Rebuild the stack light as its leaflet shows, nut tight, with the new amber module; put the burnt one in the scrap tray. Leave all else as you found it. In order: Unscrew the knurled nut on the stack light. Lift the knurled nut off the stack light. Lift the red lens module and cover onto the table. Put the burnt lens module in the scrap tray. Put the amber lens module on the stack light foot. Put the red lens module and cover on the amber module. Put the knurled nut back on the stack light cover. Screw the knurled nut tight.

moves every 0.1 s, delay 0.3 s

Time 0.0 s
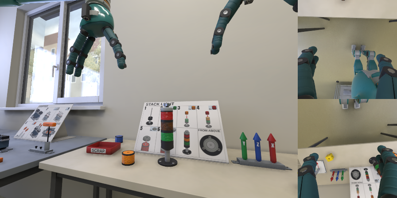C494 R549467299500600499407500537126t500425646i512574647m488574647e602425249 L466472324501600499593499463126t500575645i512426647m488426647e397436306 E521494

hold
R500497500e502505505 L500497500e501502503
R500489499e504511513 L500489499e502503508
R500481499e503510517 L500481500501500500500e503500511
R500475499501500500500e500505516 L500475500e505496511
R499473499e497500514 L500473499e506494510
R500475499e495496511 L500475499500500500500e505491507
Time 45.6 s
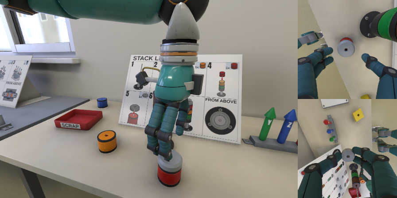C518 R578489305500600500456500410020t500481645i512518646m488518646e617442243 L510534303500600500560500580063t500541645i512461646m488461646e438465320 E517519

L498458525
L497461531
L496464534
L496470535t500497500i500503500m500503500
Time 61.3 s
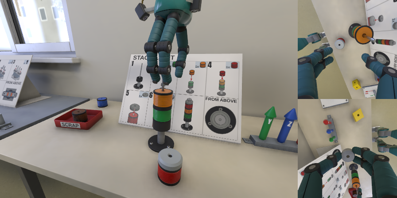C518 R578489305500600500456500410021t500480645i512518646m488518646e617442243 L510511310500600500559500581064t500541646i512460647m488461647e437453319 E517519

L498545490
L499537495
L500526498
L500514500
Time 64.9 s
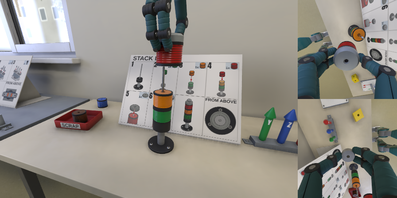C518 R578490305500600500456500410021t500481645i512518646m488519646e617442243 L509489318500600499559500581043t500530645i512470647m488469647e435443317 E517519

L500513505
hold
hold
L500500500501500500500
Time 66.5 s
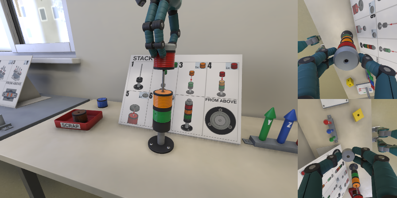C518 R578490305500600500456500410021t500481645i512518646m488519646e617442243 L508497329500600500559500581043t500530645i512470647m488469647e435448318 E517519

hold
L500508500
L500517500
L500524500
L501526500
L501524500
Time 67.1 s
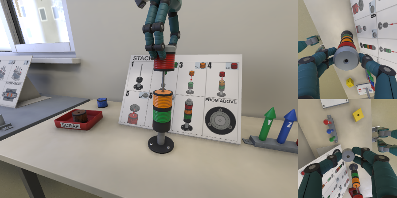C518 R578490305500600500456500410021t500481645i512518646m488519646e617442243 L508499329500600500559500581043t500530645i512470647m488469647e435450319 E517519

Rm500490497 L500519500t500489497i500510498m500510498e499506501
L500510500t500496499i500503499m500504499
Lt500501500i500499500m500499500
L500501500t500502500i500498500m500498500
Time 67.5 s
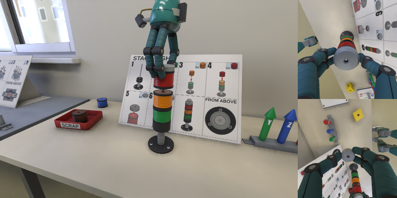C518 R577490305500600500456500410021t500481645i512518646m488519646e617442243 L508510329500600500559500581043t500530645i512469647m488469647e435454319 E517519

Lt500503500i500497500m500497500
Lt500504500i500496500m500496500
Lt500508500i500493500m500493500
Li500495500m500495500
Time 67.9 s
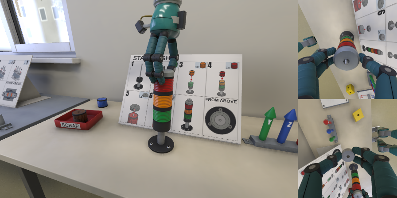C518 R578489305500600500456500410020t500481645i512518646m488519646e617442243 L508511329500600500559500581048t500532645i512468646m488467647e435454319 E517519

hold
hold
hold
hold
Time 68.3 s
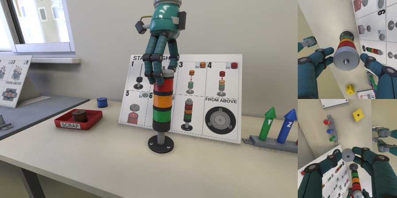C518 R578489305500600500456500410020t500481645i512518646m488519646e617442243 L508511329500600500559500581061t500540645i512462646m488461647e435454319 E517519

R488501503500495500500 L500489500t500501500i500499500m500499500
R475501508500490500500e488498517 L499476500
R463501512500486500500e482497524 L495464502
R455502514500483500500e476498529 L490460503i500499500
R450504514500480500500e471500532 L475471507
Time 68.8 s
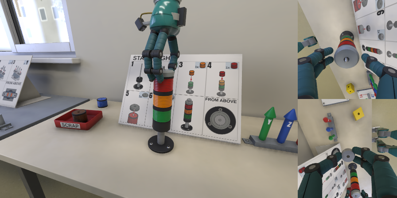C518 R572490307500600500463500407020t500481645i512518646m488519646e614442247 L508506329500600500559500581063t500541645i512461646m488461646e435452319 E517519

R449501515501480500500 L461483513
R449502515501480500500 L453493515
R449503515500480500500 L452496515
R450503515500480500500 L452496514
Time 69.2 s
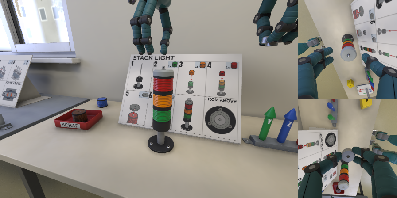C518 R552490314500600500491500400020t500481645i512518646m488519646e602441260 L498493333500600500559500581064t500541645i512460646m488461646e426446317 E517519

R450502516500480500500e457499523 L452497515
R450502515501480500500 L452497515
R451503514501481500500 L452497515
R457505513500483501500 L453497514
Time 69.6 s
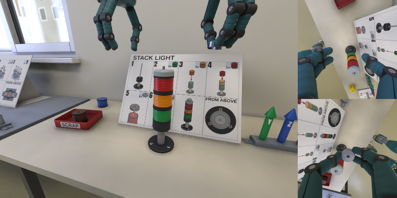C518 R530492321500600499521499402020t500481645i512518646m488519646e585443273 L477491340500600500559500581064t500541645i512460646m488461646e409446312 E517519

R466507511500485501500 L453496515e474496482
R479513506501491500500 L454496515
R490517503 L457497513
R498513501 L465498510
